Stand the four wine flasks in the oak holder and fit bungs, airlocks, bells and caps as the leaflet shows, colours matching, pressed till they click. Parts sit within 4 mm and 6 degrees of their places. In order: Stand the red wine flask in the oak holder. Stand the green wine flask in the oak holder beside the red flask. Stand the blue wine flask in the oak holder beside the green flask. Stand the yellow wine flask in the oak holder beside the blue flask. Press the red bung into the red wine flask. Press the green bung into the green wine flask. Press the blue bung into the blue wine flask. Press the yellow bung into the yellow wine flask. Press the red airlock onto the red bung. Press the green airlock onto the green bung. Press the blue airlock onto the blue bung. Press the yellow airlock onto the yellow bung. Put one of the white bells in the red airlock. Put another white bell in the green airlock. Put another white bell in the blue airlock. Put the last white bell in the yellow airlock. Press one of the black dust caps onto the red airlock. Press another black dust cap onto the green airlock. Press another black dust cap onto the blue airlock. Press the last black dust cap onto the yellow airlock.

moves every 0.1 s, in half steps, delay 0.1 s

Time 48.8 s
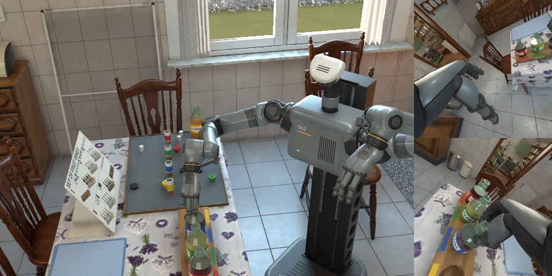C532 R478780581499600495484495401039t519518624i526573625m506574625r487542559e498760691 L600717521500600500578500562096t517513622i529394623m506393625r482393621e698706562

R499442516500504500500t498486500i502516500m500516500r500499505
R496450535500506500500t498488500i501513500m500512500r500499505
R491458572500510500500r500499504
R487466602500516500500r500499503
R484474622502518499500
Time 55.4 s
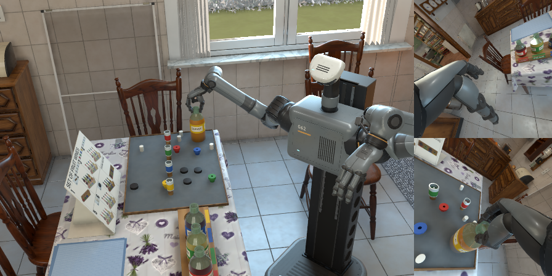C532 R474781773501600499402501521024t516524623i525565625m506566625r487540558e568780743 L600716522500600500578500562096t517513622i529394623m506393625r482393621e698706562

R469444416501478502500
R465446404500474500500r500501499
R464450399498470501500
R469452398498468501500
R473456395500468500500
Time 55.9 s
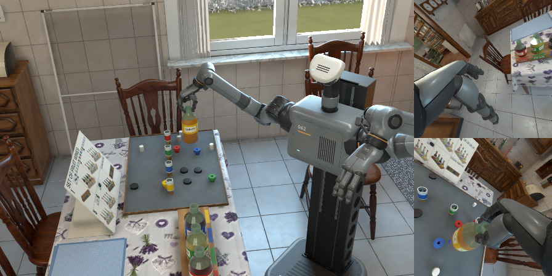C532 R465769749500600500400500497024t516524623i525565625m506566625r487542557e558776744 L600717521500600500578500562096t517513622i529394623m506393625r482393621e698706562

R478458394500468500500
R483462388500466500500e457482500
R487468387498464501500e462482499
R493474388497464500500
R497476387497464500500
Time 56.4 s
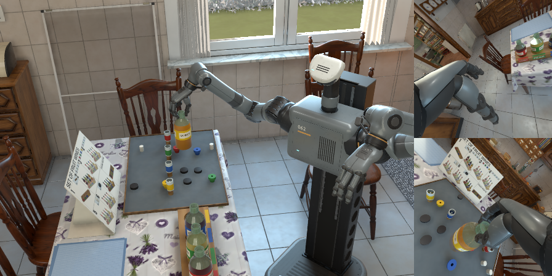C532 R460761719500600500406500466024t516524623i525565625m506566625r487542557e546771743 L600717521500600500578500562096t517513622i529394623m506393625r482393621e698706562

R502480386498464501500
R505482386498464501500
R507486387500466500500
R511490384500466500500
R513494385498466501500
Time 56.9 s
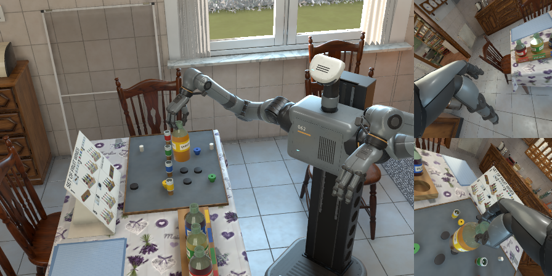C532 R460758688501600501422501437024t516524623i525565625m506566625r487542557e535767740 L600717521500600500578500562096t517513622i529394623m506393625r482393621e698706562

R517496387498468501500
R519498388498470501500
R519500388497470500500
R522502386497470500500e458466481
R523504388498472501500
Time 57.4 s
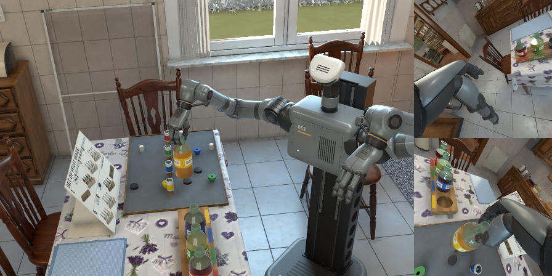C532 R465759657501600501445501417024t516524623i525564625m506566625r487542557e523760734 L600717521500600500578500562096t517513622i529394623m506393625r482393621e698706562

R524508389498474501500
R525508391497476500500
R525510391496478501500
R525512394496480501500
R523512408496484501500
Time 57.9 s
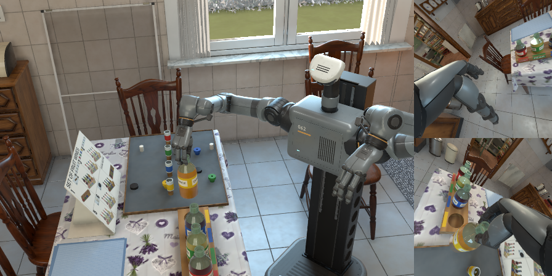C532 R471764628501600501466502406024t516524623i525564625m506566625r487542557e511746726 L600717521500600500578500562096t517513622i529394623m506393625r482393621e698706562

R521510422497488502500
R517506440498490501500e477466472
R511504454497494500500
R508506467496496501500
R506508475496496501500
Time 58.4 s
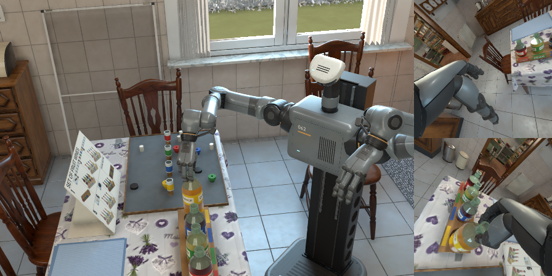C532 R476769610501600501475502403024t516524623i525564625m506566625r487542557e505740717 L600717521500600500578500562096t517513622i529394623m506393625r482393621e698706562

R505504486
R502498496
Rt506535487r500501500
hold
hold
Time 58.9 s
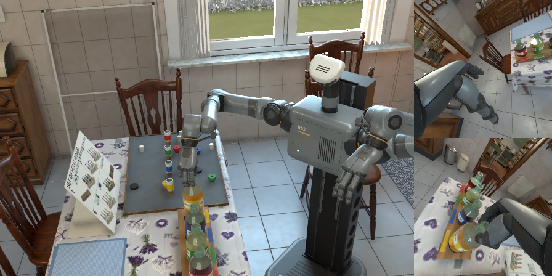C532 R476771608501600500476500403024t516524623i525565625m506566625r486543557e504741716 L600717521500600500578500562096t517513622i529394623m506393625r482393621e698706562

hold
hold
hold
hold
R501496502
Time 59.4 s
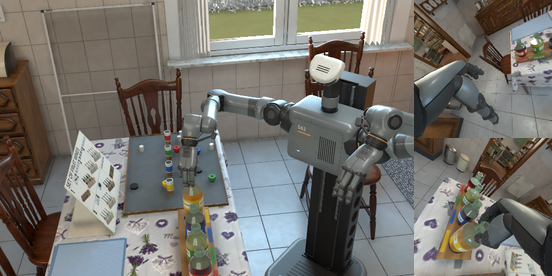C532 R476771608501600500476500403024t517524624i525565625m506565625r486543557e504741716 L600717521500600500578500562096t517513622i529394623m506393625r482393621e698706562

R500500503
R498504501
R497502502501500502500
R497502502
R498504501
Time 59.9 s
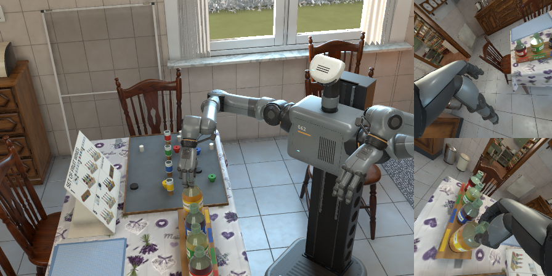C532 R475773608500600500476500403024t517524624i525565625m506565625r486543557e504742717 L600717521500600500578500562096t517513622i529394623m506393625r482393621e698706562

R500514500
R502522499
R506528498501500502500
R509528498502500503500
R509524498501500504500
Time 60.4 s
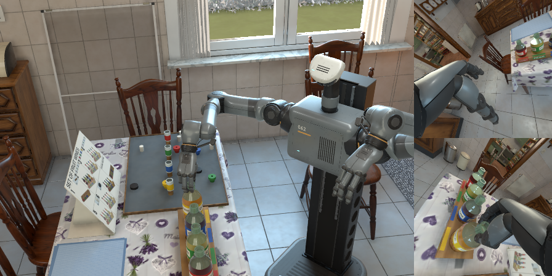C532 R475780608500600501476501403024t517524624i525565625m506565625r486543557e504744717 L600717521500600500578500562096t517513622i529394623m506393625r482393621e698706562

R506518498
R504508499501500502500
hold
hold
R500494500
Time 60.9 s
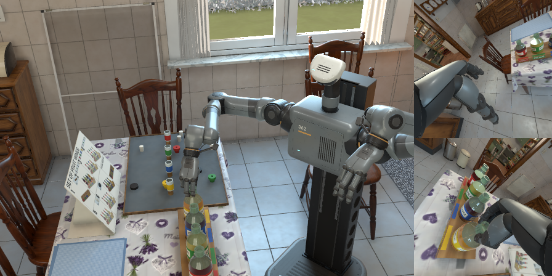C532 R476783607498600502476501403024t517524624i525564625m506565625r486543557e504745717 L600717521500600500578500562096t517513622i529394623m506393625r482393621e698706562

R500484500
R500484500
R500486500
Rt504535486
hold
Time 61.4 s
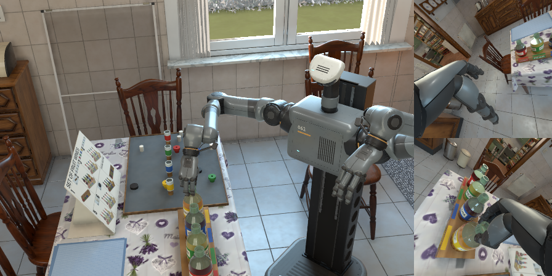C532 R476781608498600502476502403024t517524624i525565625m506565625r486543557e504745717 L600717521500600500578500562096t517513622i529394623m506393625r482393621e698707562

R502498499
R500502500
R501504502
R503506500
hold
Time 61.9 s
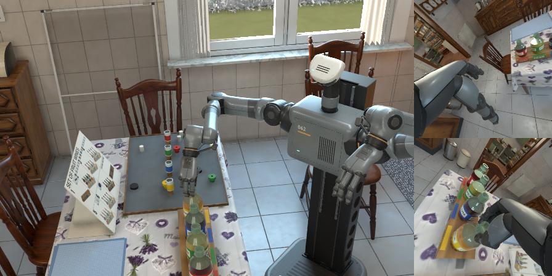C532 R476783607498600502476501403024t517524623i525565625m506565625r486543557e504745717 L600717521500600500578500562096t517513622i529394623m506393625r482393621e698706562

hold
hold
R501502502t502518495i499491497m500491496
R502498503t500501500i500500501m500500501
R504496502501500502500t500499500i500501500m500501500
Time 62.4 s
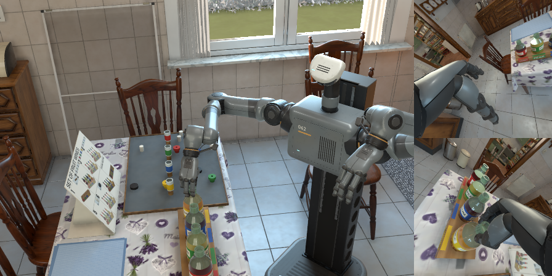C532 R476783607498600502476501403025t517523623i525565625m506566625r486543557e504745717 L600717521500600500578500562096t517513622i529394623m506393625r482393621e698706562

Rt500499500i500501500m500501500
R501496502t500499499i500502499m500501499
R500492500t500498499i500502499m500502499
R500472500t500494500i501509500m500508499r500499504
R498454501t500490500i501513500m500514499r500499505
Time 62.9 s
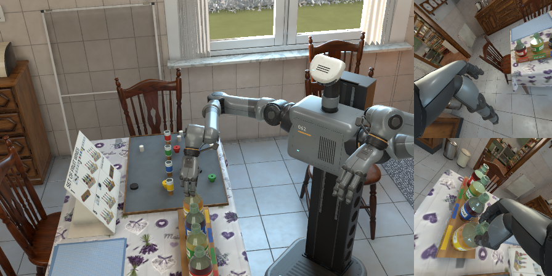C532 R476781608497600502476502403032t516521623i525569624m506570625r486543557e504744717 L600717521500600500578500562096t517513622i529394623m506393625r482393621e698706562

R488454511500502500500t500486501i502516500m500516500r500499505e501472504
R475460526500506500500i501512500m500512500r500499505
R457466552499512498500r500499504
R443472578499518498500m500502500r500499503e528490541
R439482596502522499500i500501500r500499502e532522546
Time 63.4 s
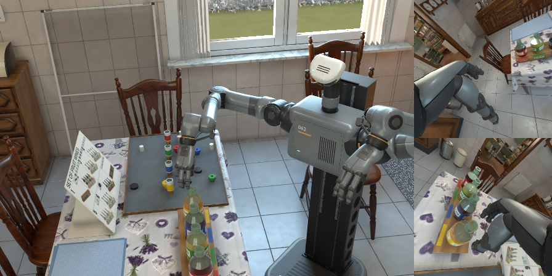C532 R469770616497600502470501405065t516506624i527587625m506588624r487541565e508738723 L600717521500600500578500562096t517513622i529394623m506393625r482393621e698707561

R441492607502526499500 Le500498500
R447500613502528499500
R453504618502530499500
R459510618502532499500
R465514619503534500500
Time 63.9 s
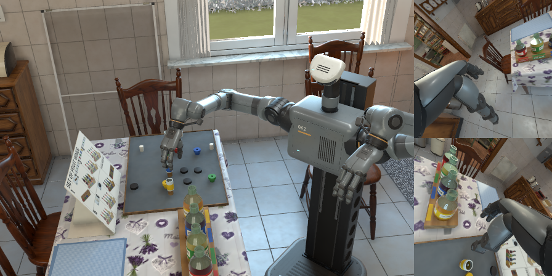C532 R455768645499600501447501415066t516505624i527588625m506588624r487540566e520752734 L600717521500600500578500562096t517513622i529394623m506393625r482393621e698707561

R470518620503534500500
R475520619502534499500
R479522621500536500500
R483524623500538500500
R487524620502536499500
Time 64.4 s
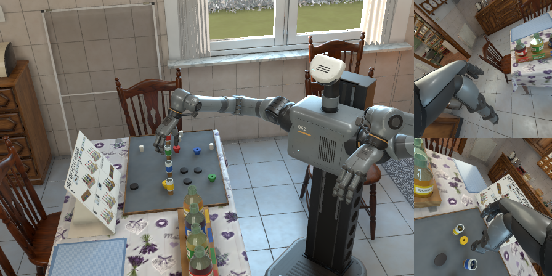C532 R448773677499600501423500436066t516505624i527588625m506588624r487540566e534763741 L600717521500600500578500562096t517513622i529394623m506393625r482393621e698707561

R490528623502536499500e553518520
R493530620502536499500
R497530620502536499500
R501532617500536500500
R502536616500534500500
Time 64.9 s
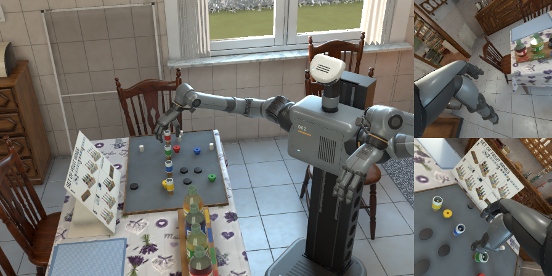C532 R446780710500600501406501466066t516505624i527588625m506588624r487540566e548769745 L600717521500600500578500562096t517513622i529394623m506393625r482393621e698706562

R505544614500532500500
R509554611502532499500
R509568596503528500500
R512580579501526502500
R508588554500522500500e531526492
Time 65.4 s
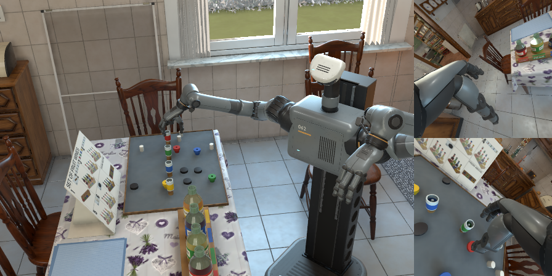C532 R448795739501600501400501494066t516505624i527588625m506588624r487540566e559775745 L600717521500600500578500562096t517513622i529394623m506393625r482393621e698706562

R506588531500518500500e522524489
R504572515500514500500
R501550504501510502500
R499526498
R502510499
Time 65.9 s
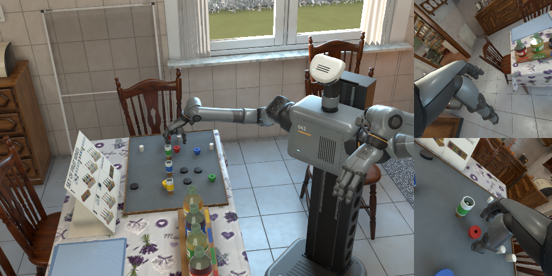C532 R449814746500600500400500508066t516505624i527588625m506588624r487540566e562780742 L600717521500600500578500562096t517513622i529394623m506393625r482393621e698706562

hold
R500500500
hold
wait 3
R499512498t500504500i499495500m500494500
R500526497t500510500i499489500m500489500
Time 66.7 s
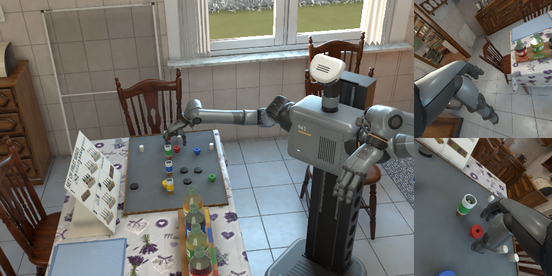C532 R449815745500600500400500508066t516506624i527588625m506588624r487540566e562781742 L600717521500600500578500562096t517513622i529394623m506393625r482393621e698706562

R500530497499500498500t500511500i499488500m500488500
R500524500t500510500i499488500m500488500
R500512500t500510500i499488500m500488500
R500504500t500509500i499488500m500488500
Rt500510500i499494500m500495500
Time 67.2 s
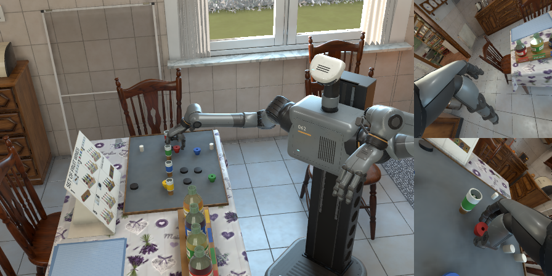C532 R449820745501600500400501508032t516521624i525569625m506569625r487540566e562782740 L600717521500600500578500562096t517513622i529394623m506393625r482393621e698706562

Rt501505499i500497499m500498499
Rt502519495i499491497m500492496r500501498
Rt504531489i499484494m500485493r500500497
Rt504534487i499483494m500483493r500500497
Rt504536486i498480493m500481492r500500497
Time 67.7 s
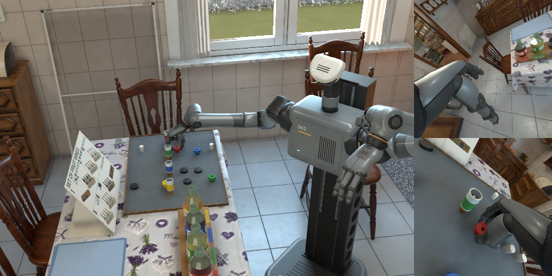C532 R449821745501600500400501508026t517524624i525566624m506567624r487540564e562782740 L600717521500600500578500562096t517513622i529394623m506393625r482393621e698706562

R500494500r500500497
R500470500500498500500t504535487r500500497
R499440498500496500500t504534487i498481494m500481493r500500497
R494412495500494500500t504533488i499482494m500482493
R489398488500492500500t504532488i499483494m500483493r500501497
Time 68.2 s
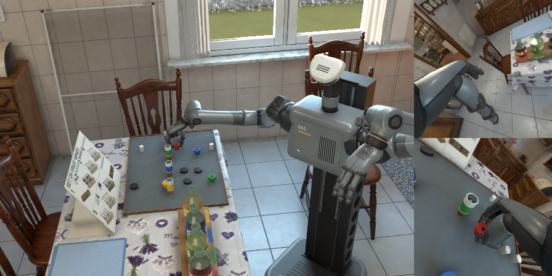C532 R449812745501600500400501506026t516524623i525565625m506567625r487540560e561778743 L600717521500600500578500562096t517513622i529394623m506393625r482393621e698706562

R482406469500492500500t504530490i499484495
R479430448500492500500t504529490m500484493
R474450419500490500500t504528491i499485495m500485494r500501499
R473464395500488500500e456486495
R477474380500486500500t504527491r500501499e455488494
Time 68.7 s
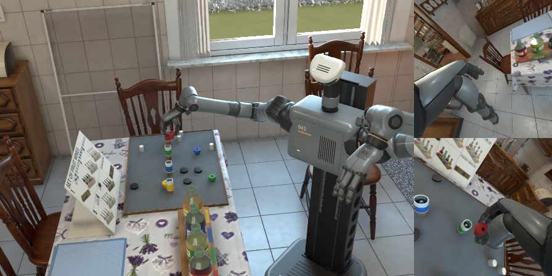C532 R443792730500600500400500497026t516523623i525566625m506567625r487542557e551773744 L600717521500600500578500562096t517513622i529394623m506393625r482393621e698706562

R485480376500486500500e454492489
R489482373500486500500e452494483
R492484373498484501500e451488482
R494484372498482501500t503529491
R498484374500482500500
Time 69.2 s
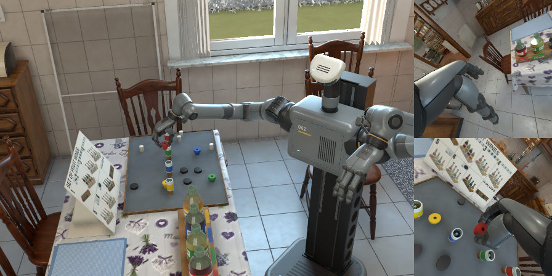C532 R440787696500600501401500484026t517523623i525565625m506566625r486543556e537769740 L600717521500600500578500562096t517513622i529394623m506393625r482393621e698706562

R502482373500482500500
R504482372497482500500
R507482372497480500500
R509482373498480501500e441468465
R512480373498480501500
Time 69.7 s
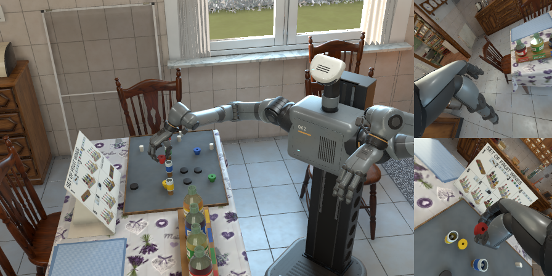C532 R440782662501600501406501467026t516523623i525565625m506567625r486543556e521763731 L600717521500600500578500562096t517513622i529394623m506393625r482393621e698707561

R514480372498478501500
R516480375498478501500
R519480373497478500500
R521480372497476500500
R524480372497476500500
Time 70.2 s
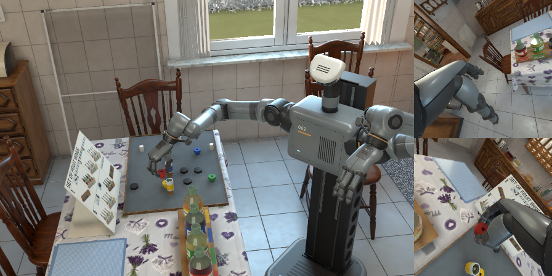C532 R445777628500600501414501449026t516523623i525565625m506567625r486543556e505754715 L600717521500600500578500562096t517513622i529394623m506393625r482393621e698707561

R527480372497476500500
R529480373497476500500
R532482373497476502500
R535482374497476502500
R537484377498476501500
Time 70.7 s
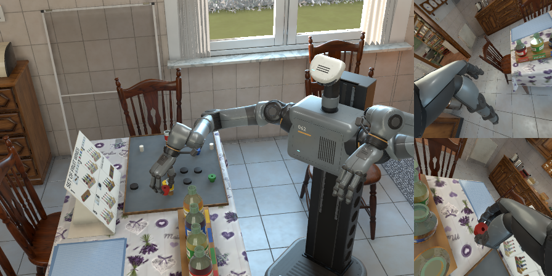C532 R452772594500600501427500432026t516523623i525565625m506567625r486543556e496756688 L600717521500600500578500562096t517513622i529394623m506393625r482393621e698707561

R542484376497476500500
R546486378497478500500
R549486378498478501500
R553488377498478501500
R557490379498480501500
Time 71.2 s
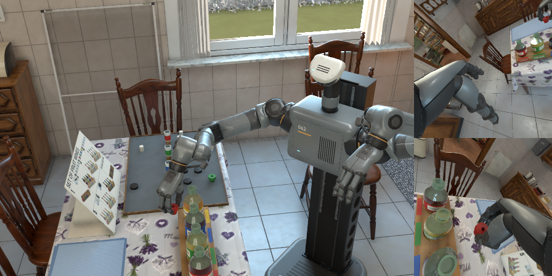C532 R463768561500600501442501418026t516523623i525565625m506567625r486543556e497754660 L600717521500600500578500562096t517513622i529394623m506393625r482393621e698707561

R562494383498480501500
R564498389497482500500
R564502402497484500500
R559506418498486501500
R545510444498490501500
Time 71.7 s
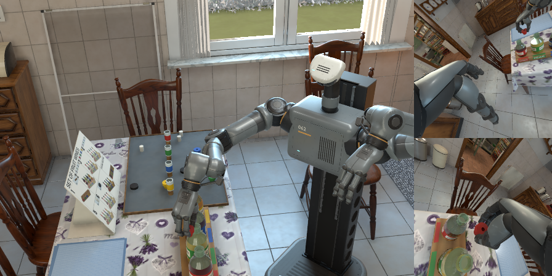C532 R478767532500600500456500410026t516523623i525565625m506567625r486543556e506748636 L600717521500600500578500562096t517513622i529394623m506393625r482393621e698707561

R532514466
R515512486
R505506496
R502502499499498498500
hold
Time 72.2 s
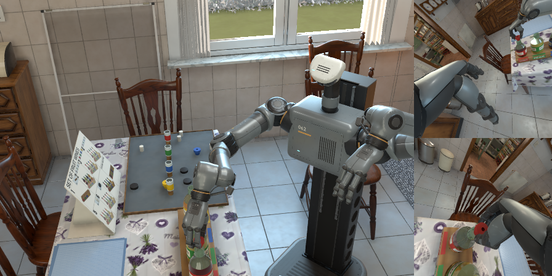C532 R484769526500600500459500409026t516523623i525565625m506567625r486543556e508749633 L600717521500600500578500562096t517513622i529394623m506393625r482393621e698707561

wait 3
R498500501
hold
R498500501
hold
hold
R500506497501500502500t503532489i499483494m500483492
R499514496502500503500t504535488i499482494m500481492
